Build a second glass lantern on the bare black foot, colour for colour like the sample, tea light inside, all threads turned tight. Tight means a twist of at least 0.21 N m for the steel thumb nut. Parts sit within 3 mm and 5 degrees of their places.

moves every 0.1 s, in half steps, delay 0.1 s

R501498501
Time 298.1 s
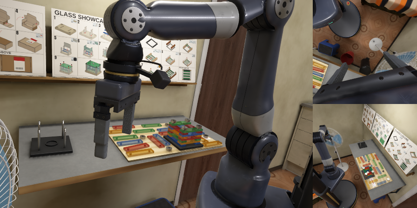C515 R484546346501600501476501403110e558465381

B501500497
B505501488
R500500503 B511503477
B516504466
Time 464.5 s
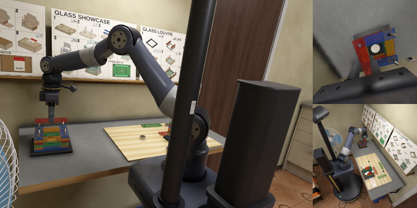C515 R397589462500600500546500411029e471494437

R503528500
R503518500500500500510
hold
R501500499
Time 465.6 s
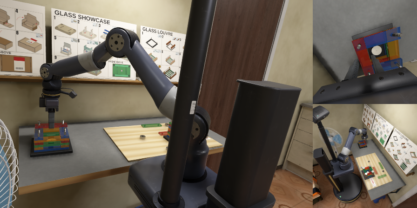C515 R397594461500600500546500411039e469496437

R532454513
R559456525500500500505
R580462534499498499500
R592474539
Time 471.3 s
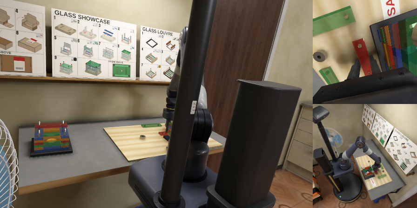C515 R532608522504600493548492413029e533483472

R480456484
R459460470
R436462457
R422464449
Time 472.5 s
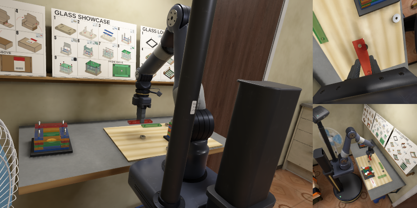C515 R488588493505600494548492412029e518470446

R413480441
R413482443
R412482442
R415484442497502503500
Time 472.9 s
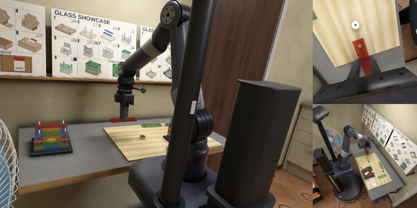C515 R467583479505600494548492412029e511469439

R412486442
R413488443
R415490442
R413490441
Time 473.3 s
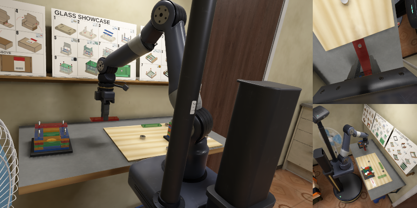C515 R447581466504600493547492412029e503471435

R413494441
R413496443
R415500442
R415504442
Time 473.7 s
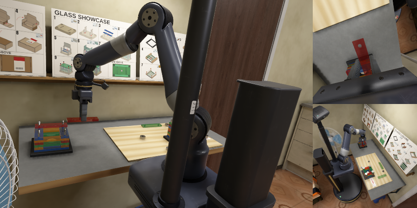C515 R430580455504600493547492412029e495475433

R416510443
R425514449500502503500
R442514459
R462510473
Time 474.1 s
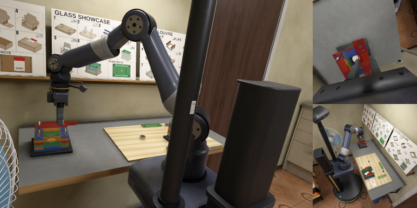C515 R412583443504600493546492412029e483482429

R481506488
hold
hold
hold
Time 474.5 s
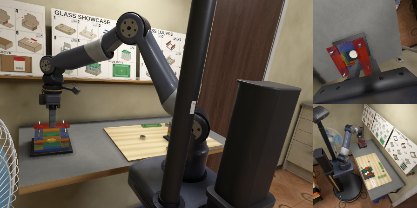C515 R408584441503600493546492412029e479485428

hold
hold
R504496501
hold
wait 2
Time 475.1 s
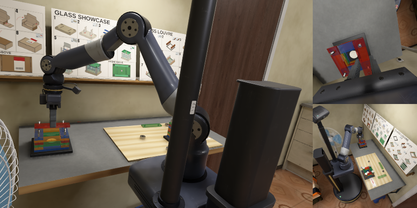C515 R408584441503600493546492412029e479484428

R503504500
R501510499
R500512500
R503514500
R503524500
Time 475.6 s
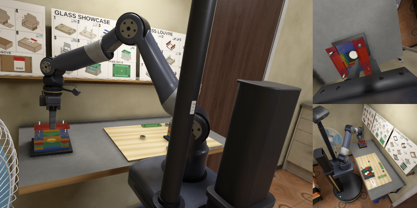C515 R408586441503600493546493412029e478485428

R503534500
R501528501
R503518500500500500510
R503508500
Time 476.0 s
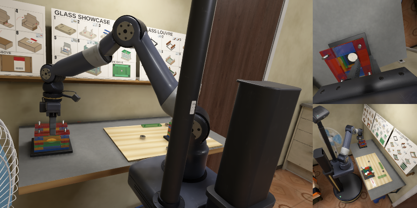C515 R408592441503600493546492412029e476487429

hold
hold
hold
hold
R503478500
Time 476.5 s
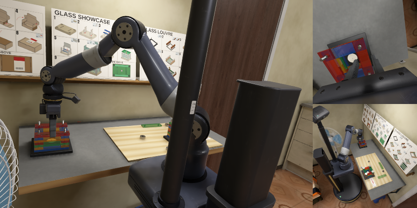C515 R408594441504600493546492412039e475488429

R509460505
R528452526
R548454548500500500505
R564464566
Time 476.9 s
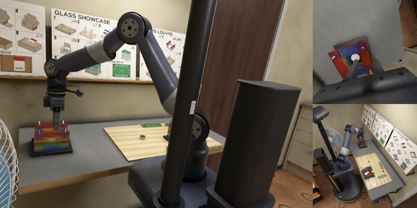C515 R414584447503600493546492412044e482482430

R573476574
R575486578
R576492580
R576496577
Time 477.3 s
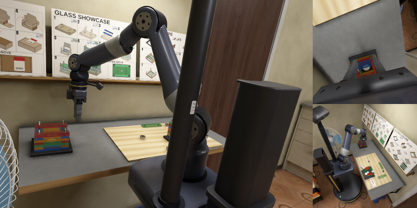C515 R430581463503600493546492412044e493477436

R578498578
R576502577
R576504580501500499500
R578506578
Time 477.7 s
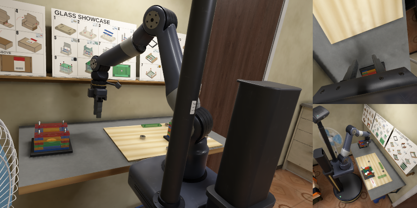C515 R446581480503600493546492412044e500475442

R576508577503500500500
R576510580504500501500
R576512580504500501500
R575516575504500501500
